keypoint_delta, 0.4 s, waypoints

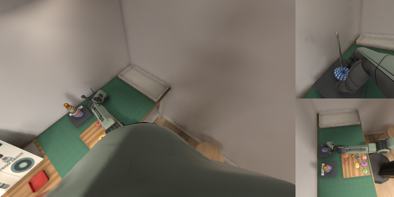R -487 852 565, -57 78 27, 43 0 90, 39, tips 21 14 149, 20 91 150, 8 54 76, -14 51 68. Base. Camera 900, 0 84 54, 100 0 0

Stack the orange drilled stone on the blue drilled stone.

R507497495498500498502500506t498500500i500507500m500499512r500497511 B501500501
